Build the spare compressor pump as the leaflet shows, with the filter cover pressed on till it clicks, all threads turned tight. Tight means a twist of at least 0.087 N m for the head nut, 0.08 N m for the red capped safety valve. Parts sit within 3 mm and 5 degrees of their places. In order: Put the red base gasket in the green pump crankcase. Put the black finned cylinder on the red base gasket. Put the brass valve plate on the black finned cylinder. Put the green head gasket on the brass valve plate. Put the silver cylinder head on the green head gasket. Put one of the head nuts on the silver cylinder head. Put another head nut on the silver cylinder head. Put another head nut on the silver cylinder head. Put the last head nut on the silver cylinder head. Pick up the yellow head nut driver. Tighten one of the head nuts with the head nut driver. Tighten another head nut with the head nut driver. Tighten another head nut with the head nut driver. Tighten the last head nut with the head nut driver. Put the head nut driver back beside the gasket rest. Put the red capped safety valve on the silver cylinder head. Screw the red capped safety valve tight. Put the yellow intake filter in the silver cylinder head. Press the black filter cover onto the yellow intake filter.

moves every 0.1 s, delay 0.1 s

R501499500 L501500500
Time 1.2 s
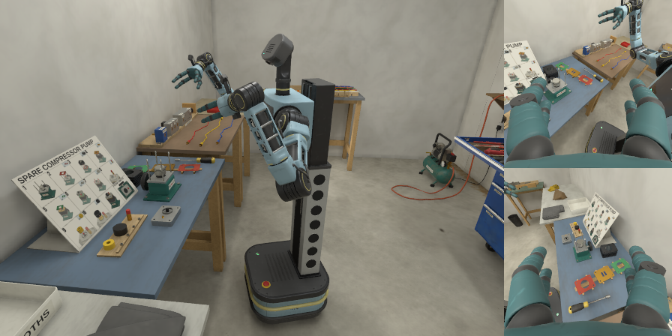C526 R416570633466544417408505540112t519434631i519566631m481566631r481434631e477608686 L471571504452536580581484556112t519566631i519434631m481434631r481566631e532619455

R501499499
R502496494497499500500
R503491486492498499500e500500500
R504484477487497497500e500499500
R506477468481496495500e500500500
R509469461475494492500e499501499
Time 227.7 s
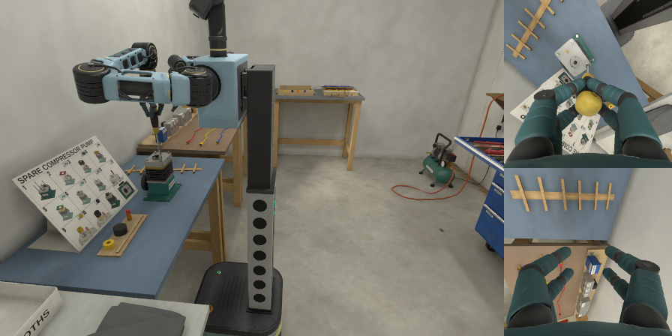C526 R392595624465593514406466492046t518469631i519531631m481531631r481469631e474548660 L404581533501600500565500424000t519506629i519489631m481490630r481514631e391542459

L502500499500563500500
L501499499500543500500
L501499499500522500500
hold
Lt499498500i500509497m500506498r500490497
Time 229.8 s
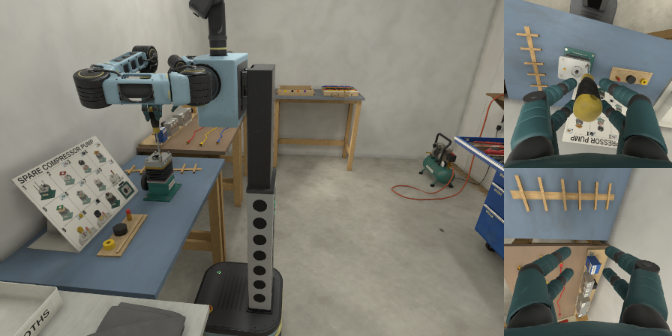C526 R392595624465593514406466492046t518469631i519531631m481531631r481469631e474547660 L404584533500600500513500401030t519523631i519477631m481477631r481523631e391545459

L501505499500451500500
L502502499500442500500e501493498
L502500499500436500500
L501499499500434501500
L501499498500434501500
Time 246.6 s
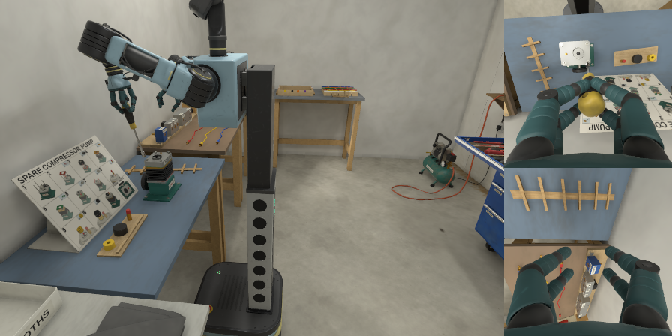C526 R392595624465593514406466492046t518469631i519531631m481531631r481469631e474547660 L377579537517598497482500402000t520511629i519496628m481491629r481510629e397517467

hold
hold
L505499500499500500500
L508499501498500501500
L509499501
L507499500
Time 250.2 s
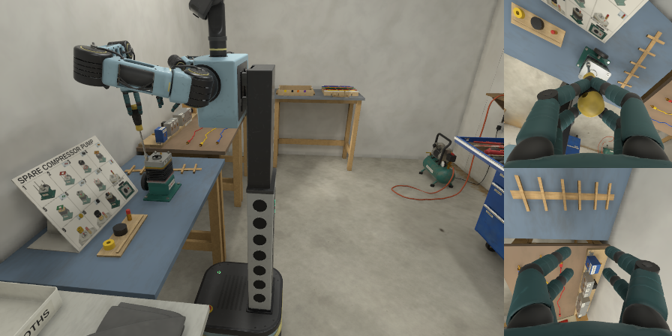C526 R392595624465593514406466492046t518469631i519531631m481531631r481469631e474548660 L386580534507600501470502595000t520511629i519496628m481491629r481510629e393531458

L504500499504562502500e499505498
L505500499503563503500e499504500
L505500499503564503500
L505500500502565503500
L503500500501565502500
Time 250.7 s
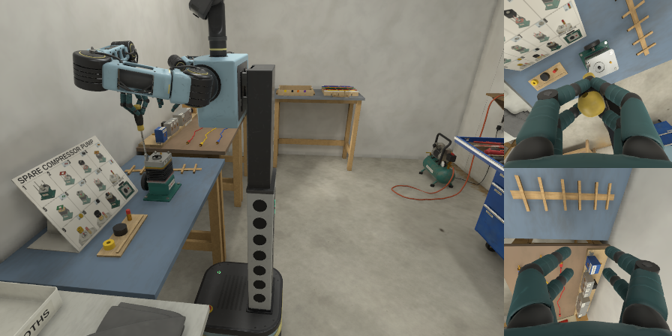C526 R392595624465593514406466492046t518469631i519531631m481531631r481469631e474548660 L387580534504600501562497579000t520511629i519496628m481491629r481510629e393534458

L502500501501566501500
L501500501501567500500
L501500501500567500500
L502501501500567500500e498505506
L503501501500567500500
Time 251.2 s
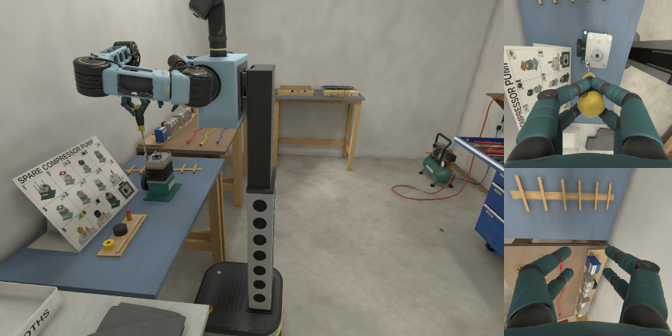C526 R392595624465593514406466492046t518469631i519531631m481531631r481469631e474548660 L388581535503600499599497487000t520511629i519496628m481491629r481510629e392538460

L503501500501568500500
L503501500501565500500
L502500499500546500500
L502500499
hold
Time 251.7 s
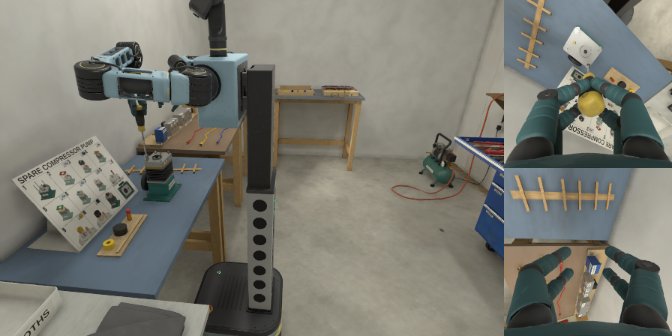C526 R392595623465593514406466492046t518469631i519531631m481531631r481469631e474548660 L388581536501600498545498411000t520511629i519496628m481491629r481510629e391540462

L502500499500501500500
hold
L501500498t499489495m500518491
L501500497502500500500t499494497i500507496m500511495r500488495
L501501496503500500500t499504500i500493501m500497500r500502500
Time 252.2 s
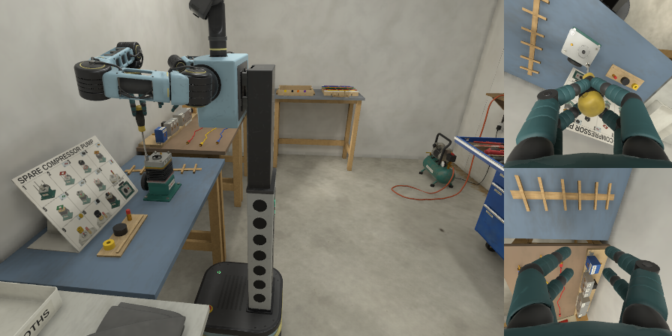C526 R392595624465593514406466492046t518469631i519531631m481531631r481469631e474548660 L389581536501600497540497408000t521511629i519496628m481492629r481510629e391540462

L502503496t499511502i500483503m500487502r500511502
L502506496501498500500t499512502i500482503m500486502r500512502
L502509497500492500500t498511501i500485502m500488501r500512501
L501511498500484500500t498507501i500493501m500495501r500510501
L500511499500473500500t498504500i500498500m500499500
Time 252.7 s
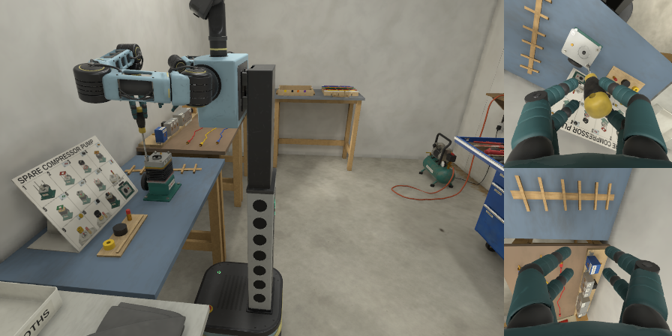C526 R392595623465593514406466492046t518469631i519531631m481531631r481469631e474548660 L389583535501600500545499410030t520524631i519478631m481478631r481522631e391542460

L500508499500462500500t499499500r500501500e501497497
L501505498500449500500t500497500r500497500e501495497
L502502498500439501500
L502500499500434501500
L501500499500432500500
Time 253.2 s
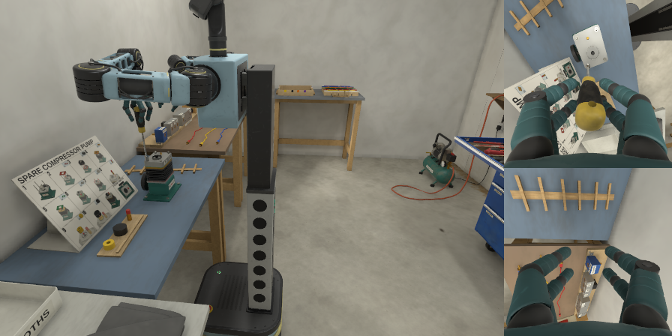C526 R392595623465593514406466492046t518469631i519531631m481531631r481469631e474548660 L389586535500600500592500462029t519523631i519477631m481477631r481523631e391541459

L501500499500431500500
L500499499500430500500
L501499499500431501500
L501499498500431501500
L502500498500431500500e501493500
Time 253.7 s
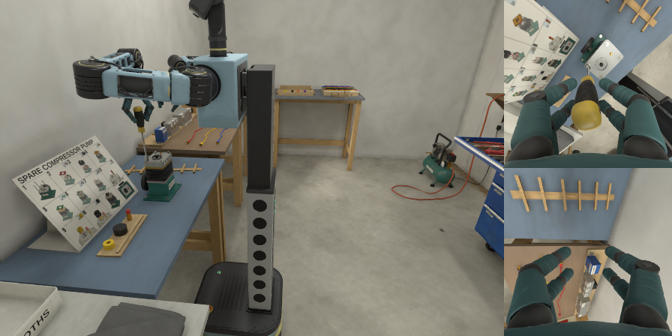C526 R392595624465593514406466492046t518469631i519531631m481531631r481469631e474548660 L389586535500600500578500563029t519523631i519477631m481477631r481523631e392539459

L501500498500431500500
L501499499500431500500
L501499499500431500500
L501499499500430500500
L501500499500430500500e502491500
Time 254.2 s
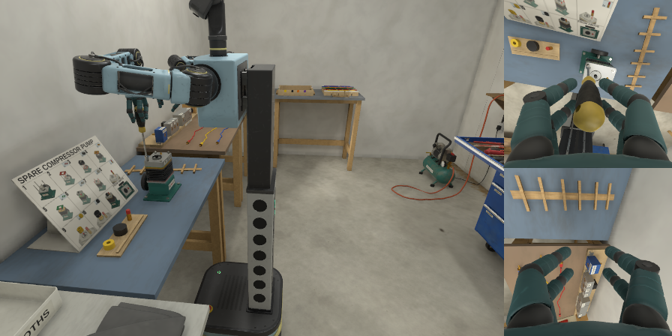C526 R392595624465593514406466492046t518469631i519531631m481531631r481469631e474547660 L389586535501600500481500598029t519523631i519477631m481477631r481523631e392536458

L501500499500431500500
L501499498500431500500
L501498498500431500500
L501496498500431500500
L501494499499431500500
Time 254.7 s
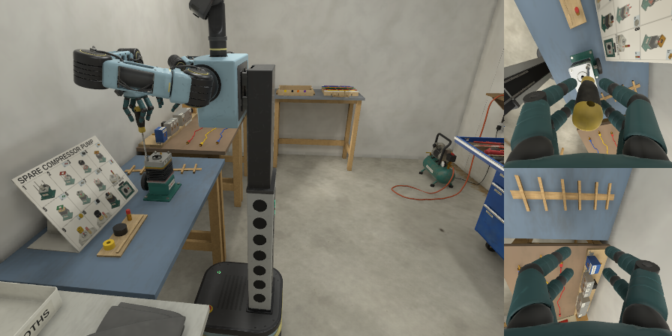C526 R392595624465593514406466492046t518469631i519531631m481531631r481469631e474548660 L389586535500600500404500529029t519523631i519477631m481477631r481523631e393533458

L501492499499431500500e504484502
L501490499500431500500
L501490499500430500500
L501492499500430500500
L501494499500435500500
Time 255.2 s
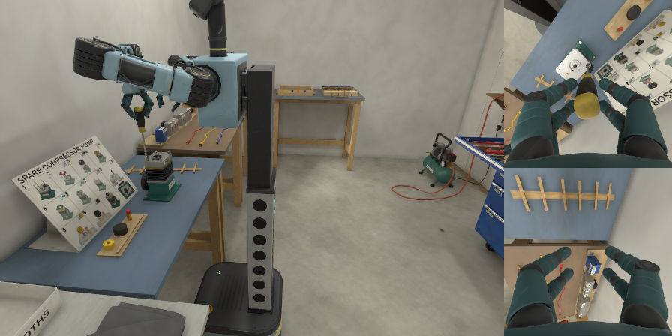C526 R392595624465593514406466492046t518469631i519531631m481531631r481469631e474548660 L389583535500600500429500429029t519523631i519477631m481477631r481523631e395526458

L501496499500455500500
hold
L501499498500493500500
L501500498
hold
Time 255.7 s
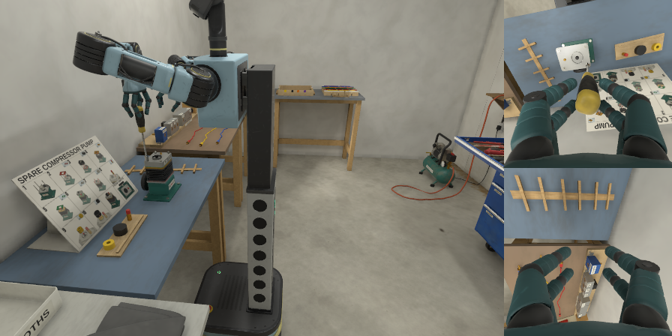C526 R392595624465593514406466492046t518469631i519531631m481531631r481469631e474548660 L389581535500600500473500404029t519523631i519477631m481477631r481523631e396523459

Lt500494500i500505500m500505500r500494500
hold
Lt500494500i500505500m500505500r500494500
Lt500494500i500505500m500505500r500494500
Lt500494500i500505500m500505500r500494500
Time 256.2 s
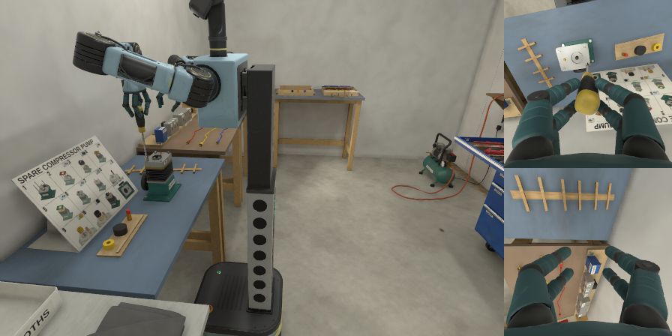C526 R392595624465593514406466492046t518469631i519531631m481531631r481469631e474548660 L389581535500600500473500404018t519516631i519482631m481482631r481517631e396523459

Lt500494500i500505500m500505500r500494500
Lt500497499i500502499m500503499r500497499
Lt500495497i500508497m500508497r500494497
L501500499500501500500t500492496i500512495m500512495r500490495
L501500499500507500500t500494497i500510496m500510496r500493496
L501499499500515500500i500507497m500508497r500493497
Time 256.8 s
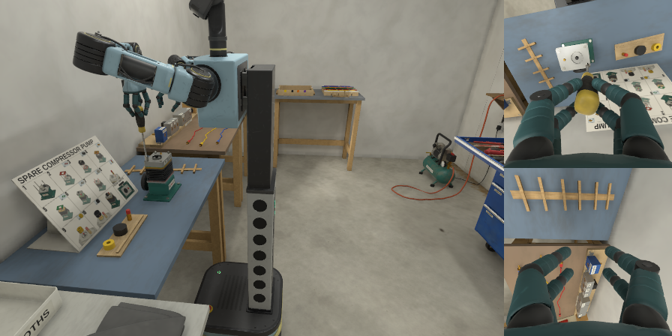C526 R392595624465593514406466492046t518469631i519531631m481531631r481469631e474548660 L389581535500600500472500404010t519512631i519486631m481487631r481511630e396523459

L501499498501526500500m500507497
L501499498501536500500
L502499498500549500500
L502499499500559500500t499494498i500509497m500509497r500491497
L501499499500564501500i500510496m500510496r500490496
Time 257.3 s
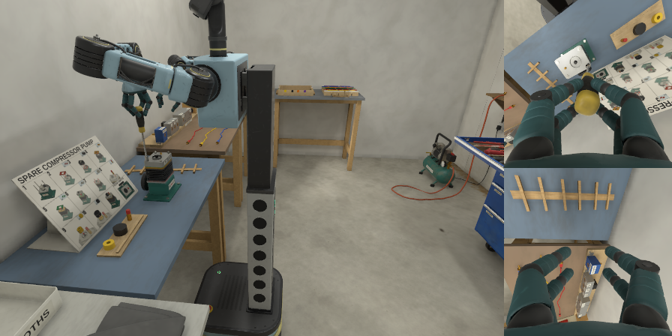C526 R392595623465593514406466492046t518469631i519531631m481531631r481469631e474548660 L389582535501600500434500425009t519511630i519486630m481487630r481511630e395525458

L501499499500566500500t499493498i500511496
L501499499500567500500e497509500
L501499499500567500500t500493497
L502499499501567500500
L502499499501567500500
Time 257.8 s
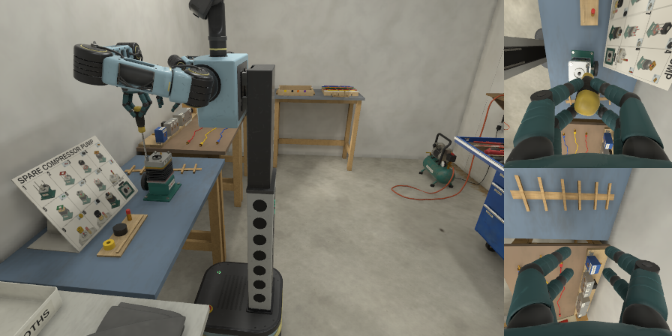C526 R392595624465593514406466492046t518469631i519531631m481531631r481469631e474547660 L389581535500600500400500507008t519511631i519486630m481488630r481511630e394530458

L501499498501567500500
L501499498500567500500e498507502
L501499498500567501500
L501499499500567501500
L501499499501567500500
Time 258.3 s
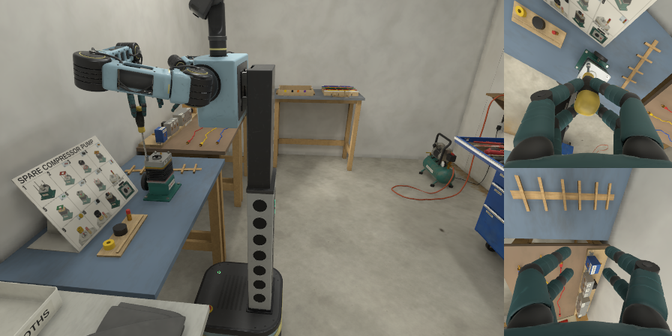C526 R392595623465593514406466492046t518469631i519531631m481531631r481469631e474547660 L389581535501600500465500594007t519510630i519486630m481488630r481511630e392534459

L502499499500566500500
L501499499500566500500
L501500499500567500500
L501500498500567500500e499506501
L501499498501567500500
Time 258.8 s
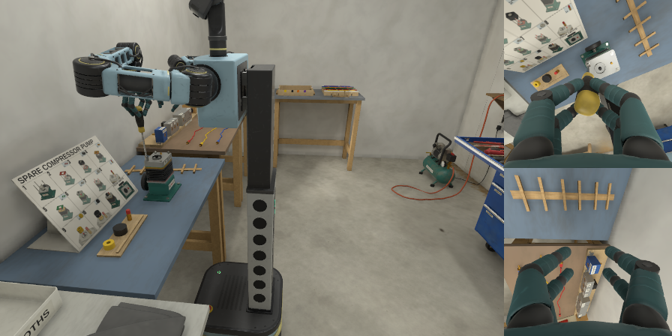C526 R392595624465593514406466492046t518469631i519531631m481531631r481469631e474547660 L389581535500600500563500578007t519510630i519487630m481488630r481511630e392538459

L501499498501567500500
L501499499500567500500
L501499499500567500500
L502499499500567500500
L501499498500567500500e500502500
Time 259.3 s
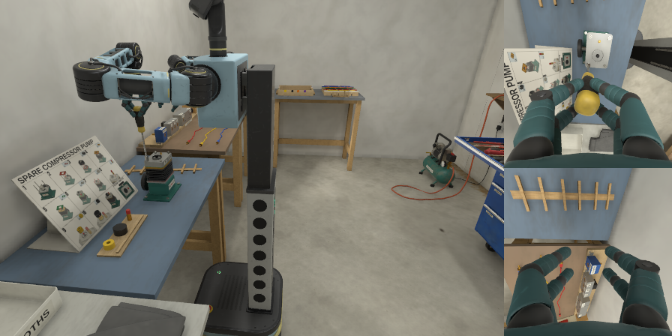C526 R392595623465593514406466492046t518469631i519531631m481531631r481469631e474548660 L389581535500600500599500484007t519510630i519487630m481488630r481511630e391541460

L501499498500567500500
L501499499500566500500
L501499499500563500500
L501499499500544500500
hold
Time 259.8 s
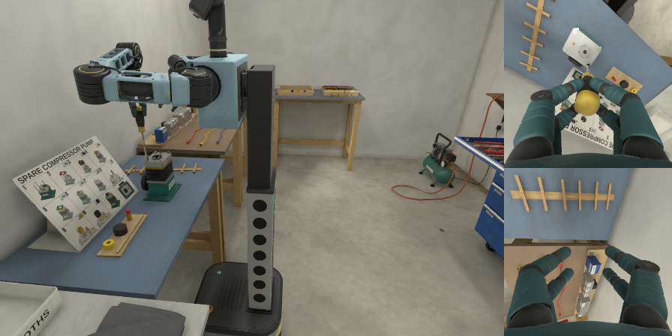C526 R392595624465593514406466492046t518469631i519531631m481531631r481469631e474548660 L389581535500600500538500407007t519510630i519487630m481488630r481511630e391543460

hold
Lt499497499i500507498m500506498r500494498
hold
hold
Lt499500499i500503498m500503498r500498498
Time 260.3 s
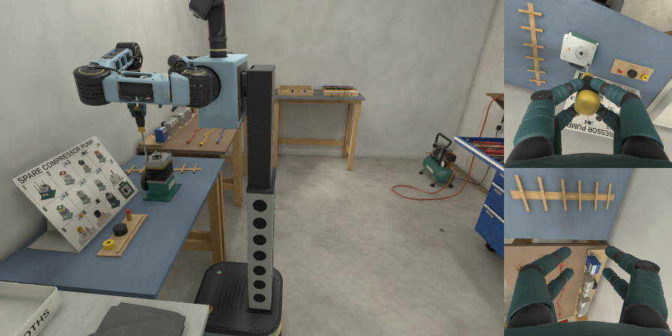C526 R392595624465593514406466492046t518469631i519531631m481531631r481469631e474548660 L389581535500600500519500402008t519511630i519486630m481487630r481511630e391543460

L501501499t499507500i500496500m500496500r500506500
L501503499t500511501i500491501m500491501r500511501
L501505498500499500500t500510501i500491501m500490501r500511501
L501508498500493500500r500507501
L501509498500485500500m500497500r500503500
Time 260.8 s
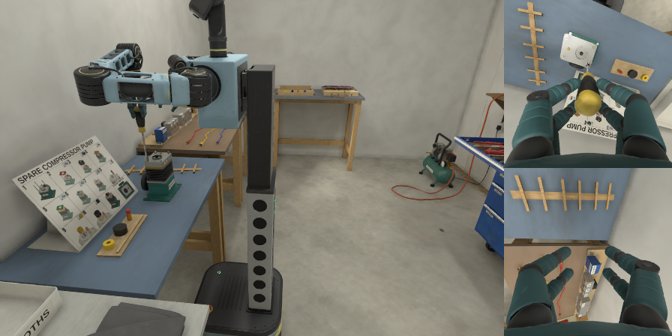C526 R392595624465593514406466492046t518469631i519531631m481531631r481469631e474548660 L389582535500600500520500402024t519521631i519480631m481480631r481520631e391544460

L502510499500474500500
L501508499500463500500
L501505499500451500500
L501502499500441501500
L501500498500436501500
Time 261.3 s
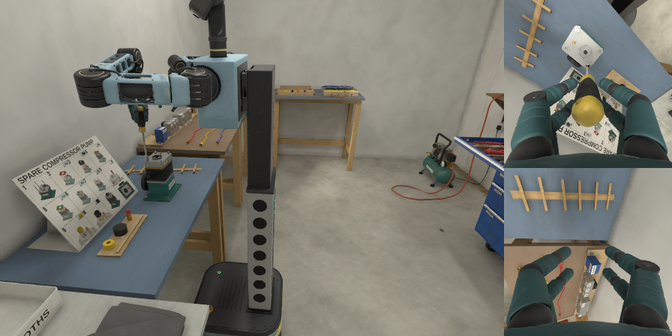C526 R392595624465593514406466492046t518469631i519531631m481531631r481469631e474548660 L389586535501600499560499420029t519523631i519477631m481478631r481523631e391545460

L501500498501434501500
L501499499501434500500
L501499499500433500500e501492498
L501499499500433500500
L501500499500433500500
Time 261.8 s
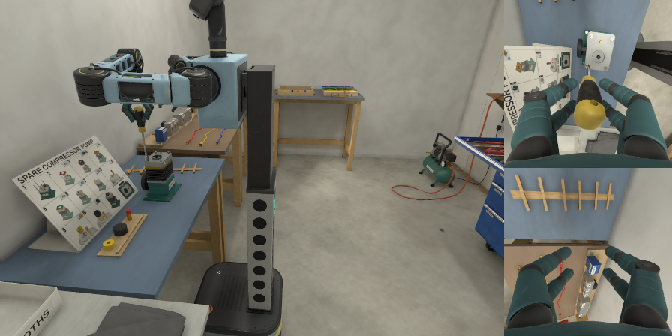C526 R392595624465593514406466492046t518469631i519531631m481531631r481469631e474548660 L389586535500600500600500498030t519523631i519477631m481478631r481523631e391543459

L501499499500433500500
L501500498500433500500
L501500498500434500500
L502500498500434500500
L502499499500434500500
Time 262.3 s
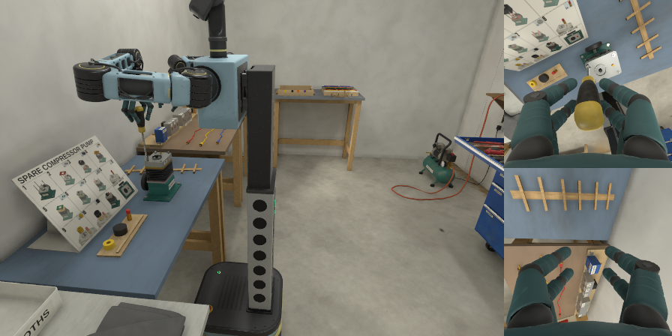C526 R392595624465593514406466492046t518469631i519531631m481531631r481469631e474548660 L389587535501600500551500586030t519523631i519477631m481478631r481523631e392541459

L501499499500433500500
L501499499500433500500
L501500499499433500500
L501500499499433500500
L501499499500433500500
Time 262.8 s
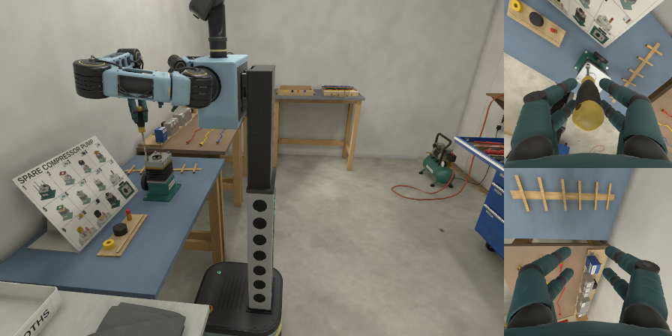C526 R392595624465593514406466492046t518469631i519531631m481531631r481469631e474548660 L389586535501600500443500582030t519523631i519477631m481478631r481523631e392538458

L501498499500433500500
L501496498500434500500
L501494498500434500500
L501492499500433500500e502486500
L501490499500433500500
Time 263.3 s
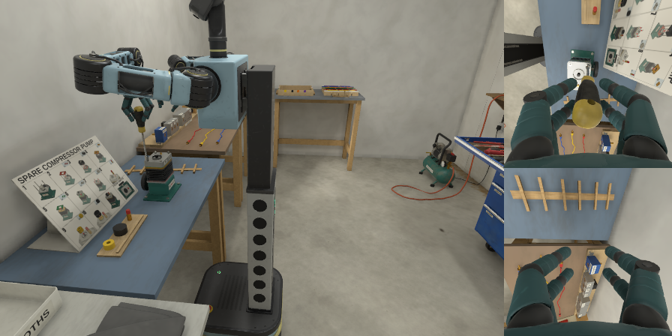C526 R392595624465593514406466492046t518469631i519531631m481531631r481469631e474548660 L389585535500600500400500493030t519523631i519477631m481478631r481523631e393535458

L501490499500433500500
L501492498500434500500
L501494498500437500500
L501496499500456500500
hold
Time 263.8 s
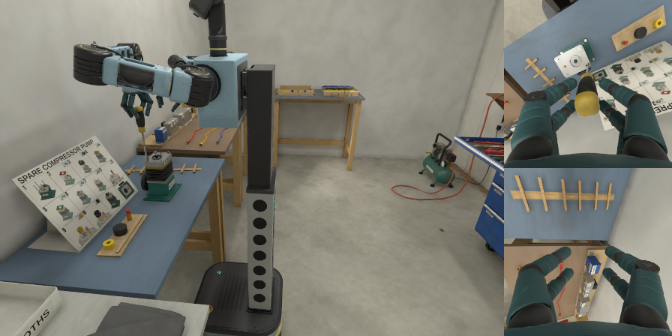C526 R392595624465593514406466492046t518469631i519531631m481531631r481469631e474547660 L389582535500600500455500411030t519523631i519477631m481478631r481523631e394529458

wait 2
L501500498500500500500
hold
Lt500495500i500505500m500505500r500495500
hold
Lt500495500i500505500m500505500r500495500
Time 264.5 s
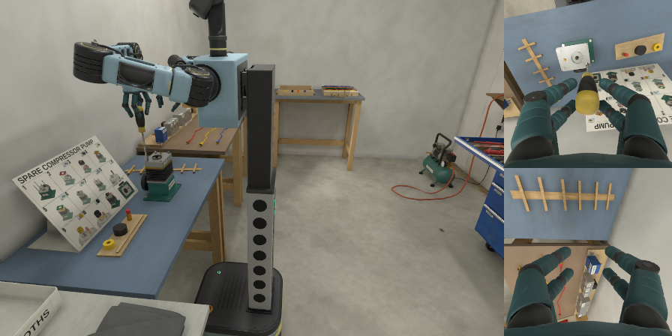C526 R392595623465593514406466492046t518469631i519531631m481531631r481469631e474547660 L389581535500600500473500404028t519522631i519478631m481478631r481522631e394528458

Lt500495500i500505500m500505500r500495500
Lt500495500i500505500m500505500r500495500
Lt500495500i500505500m500505500r500495500
Lt500495500i500505500m500505500r500495500
Lt500498499i500504499m500504499r500497499
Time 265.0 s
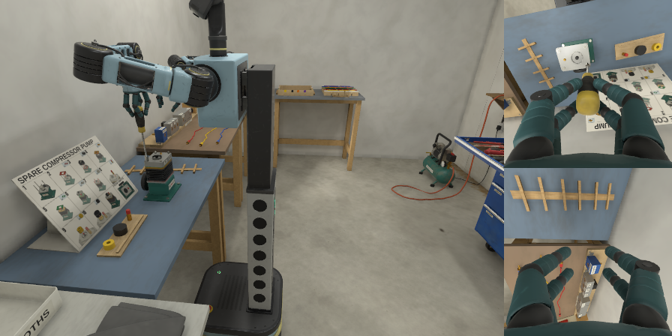C526 R392595624465593514406466492046t518469631i519531631m481531631r481469631e474547660 L389581535500600500473500404014t519515631i519485631m481485631r481515631e394528458

L501500499500501500500t500495497i500509496m500508496r500492496
L501500499500507500500t500492496i500513494m500513494r500488494
L501499499500515500500r500488495
L501499499500526500500
L501499499500536500500
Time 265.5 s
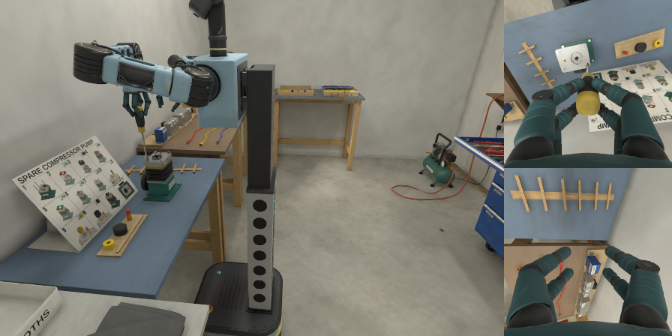C526 R392595624465593514406466492046t518469631i519531631m481531631r481469631e474547660 L389582535500600500465500406009t519512630i519487631m481488630r481513630e394529458

L502499498500549500500
L502499498500559500500
L501499498501565500500
L501499499501567500500
L501499499500567500500
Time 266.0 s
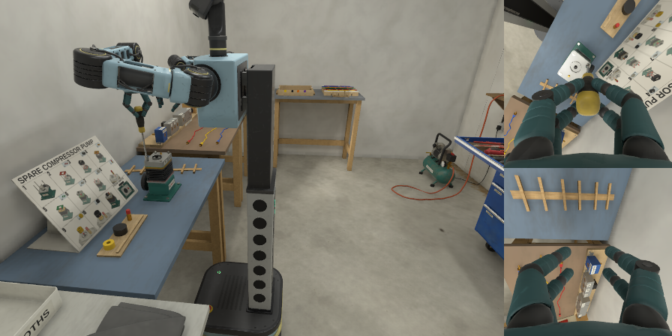C526 R392595624465593514406466492046t518469631i519531631m481531631r481469631e474547660 L389582535500600500410500456009t519512630i519487631m481488630r481513630e393532458

L501499499500567501500
L501499499500567500500
L502499499500567500500e499505501
L501499498500567500500
L501499498501567500500
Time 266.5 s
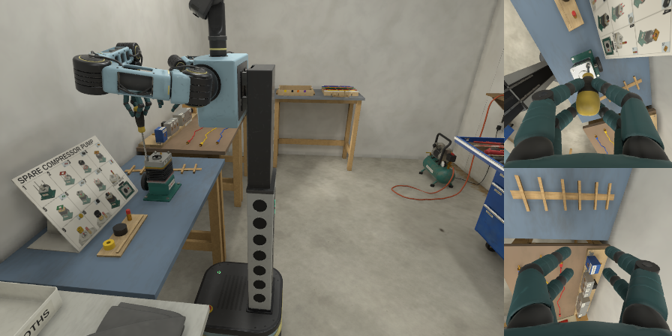C526 R392595624465593514406466492046t518469631i519531631m481531631r481469631e474547660 L389582535501600500412501547009t519512630i519487631m481488630r481513630e392536459

L501499498501567500500
L501499499500567500500
L502499499500567501500
L502499499500567500500
L501499498501567500500
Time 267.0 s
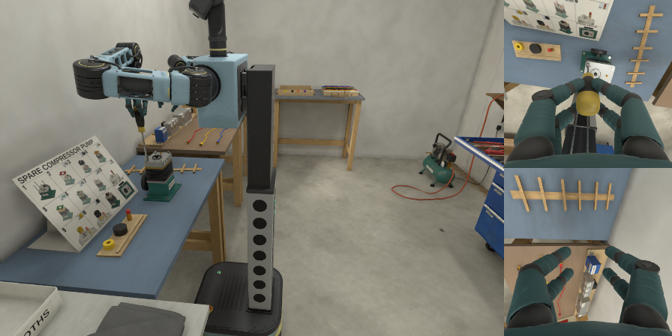C526 R392595623465593514406466492046t518469631i519531631m481531631r481469631e474548660 L389582535500600500507500600009t519512630i519487631m481488630r481513630e391539460

L501499499501568500500
L501499498501568500500
L501499498500567500500e500501501
L501499499500567500500
L501499499500567500500e501491499
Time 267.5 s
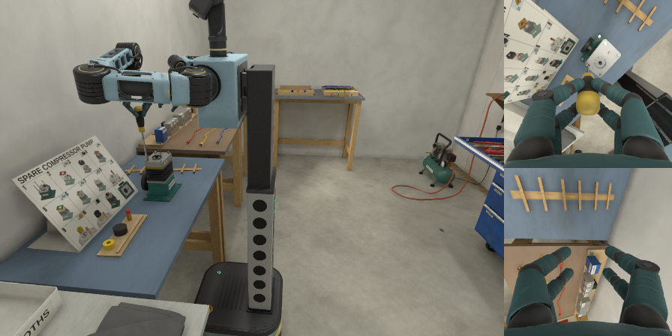C526 R392595623465593514406466492046t518469631i519531631m481531631r481469631e474548660 L389582535500600500590500543009t519512630i519487631m481488630r481513630e391542460

L501499499500567500500
L501499498500567500500
L501500498501567500500
L501499499501567500500
L501499499500567500500
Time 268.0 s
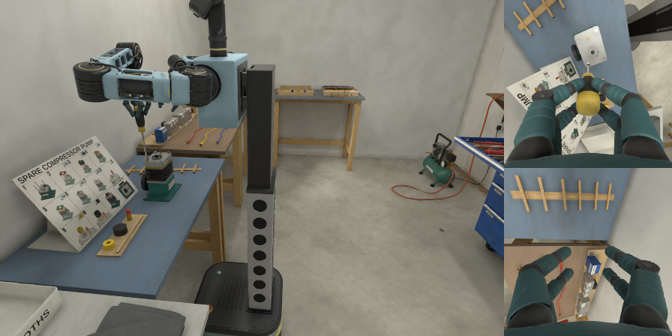C526 R392595624465593514406466492046t518469631i519531631m481531631r481469631e474548660 L389582535500600500583500444008t519512630i519487631m481488630r481513630e391541460

L501499499500564500500
L501499499500544500500
L502499499500522500500
hold
hold
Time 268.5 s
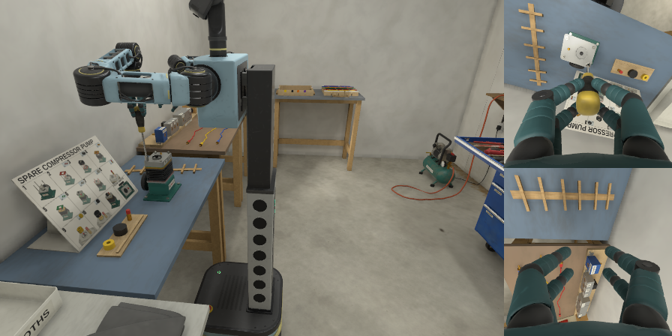C526 R392595624465593514406466492046t518469631i519531631m481531631r481469631e474548660 L389581535500600500517500402008t519512630i519487631m481488630r481513630e391544460

L501499498
Lt499495499i500509497m500508497r500492497
Lt500498499i500503499m500503499r500497499
L501500499t500501500i500499500m500499500r500501500
L501503499t500503500i500497500m500497500r500503500
L501506499500498500500t500505500i500495500m500495500r500505500
L501508498500493500500t500509500i500491500m500491500r500509500
L501510498500485500500t499508500i500492500m500491500r500508500
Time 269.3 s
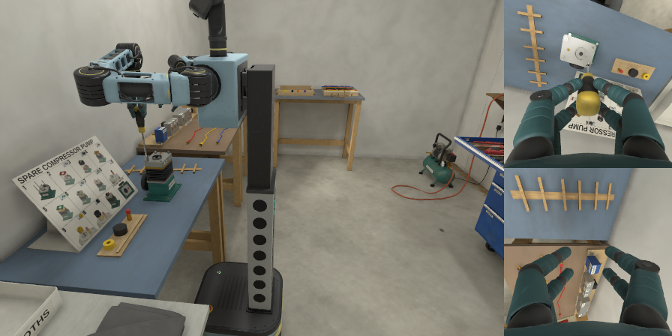C526 R392595624465593514406466492046t518469631i519531631m481531631r481469631e474548660 L389582535501600500517500401015t519516631i519484631m481485631r481516631e391544460

L501509499500474501500t499504500i500495500m500495500r500505500e500500499
L501508499500463501500i500499500r500501500e501497497
Re498501500 L501505499500451500500e501497498
L501502498501441500500
L501499499501435500500
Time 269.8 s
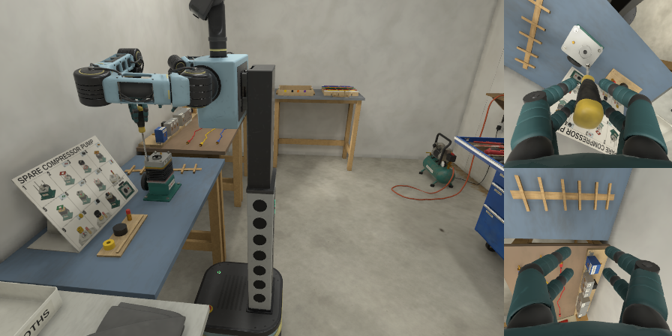C526 R392595624465593514406466492046t518469631i519531631m481531631r481469631e474548660 L389587535500600499558499418029t518523631i519477631m481477631r481523631e391544459

L501500498500433500500
L501500499500433500500
L501499499500433500500
L501499499500433500500
L501499498500433500500
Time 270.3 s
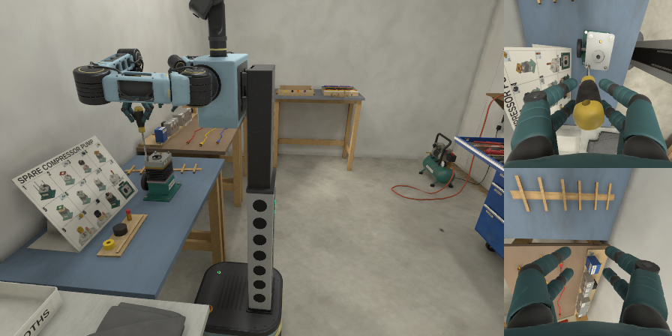C526 R392595623465593514406466492046t518469631i519531631m481531631r481469631e474548660 L389586535500600500600500507029t518523631i519477631m481477631r481522631e391543459

L501500498500433500500
L502500499500433500500e501491500
L502500499500433500500
L501499499500433500500
L501499499500433500500
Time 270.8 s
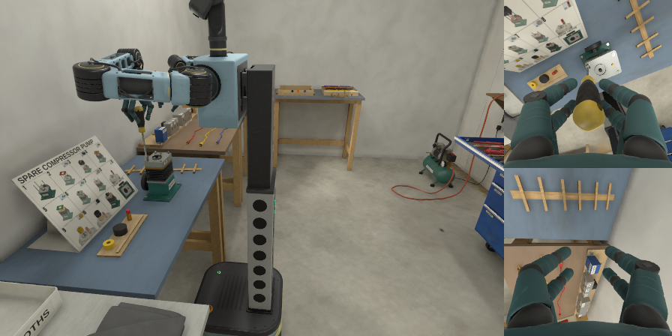C526 R392595623465593514406466492046t518469631i519531631m481531631r481469631e474548660 L389587535501600500544500590029t518523631i519477631m481477631r481522631e392540459

L501499498499433500500
L501500498499433500500
L501500499500433500500
L501500499500433501500
L501499499500433500500
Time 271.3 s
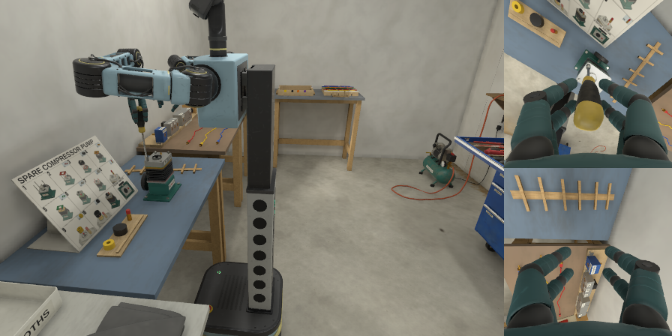C526 R392595624465593514406466492046t518469631i519531631m481531631r481469631e474548660 L389586535501600500444500583029t518523631i519477631m481477631r481522631e392538458

L501498499500433500500
L501496499500433500500
L501494499500433500500e502489501
L501492498500433500500e503486500
L501490498500433500500
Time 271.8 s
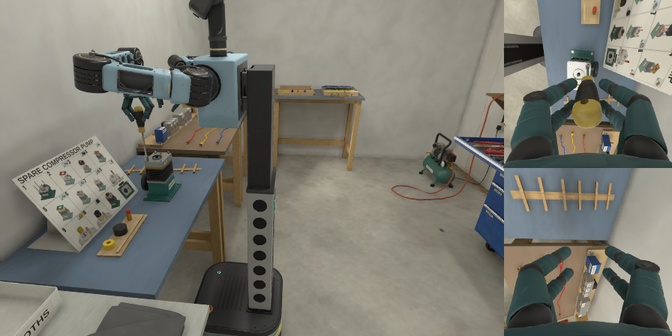C526 R392595624465593514406466492046t518469631i519531631m481531631r481469631e474548660 L389585535500600500400500493029t518523631i519477631m481477631r481522631e392534458

L501490498500433500500
L501492499500433500500
L501494499500437500500
L501496499500456500500
hold
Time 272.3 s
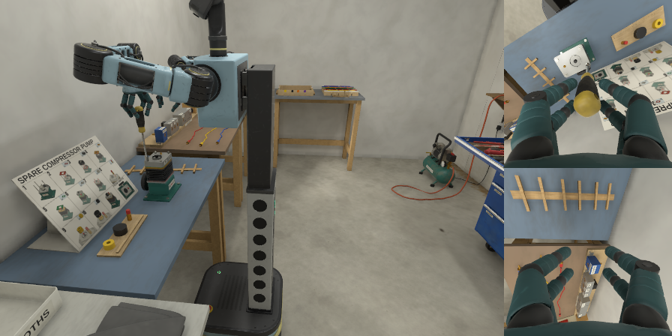C526 R392595624465593514406466492046t518469631i519531631m481531631r481469631e474547660 L389582535500600500455500411029t518523631i519477631m481477631r481522631e394528458

hold
hold
hold
Lt500496500i500505500m500504500r500496500
hold
L501500499500499500500t500496500i500505500m500504500r500496500
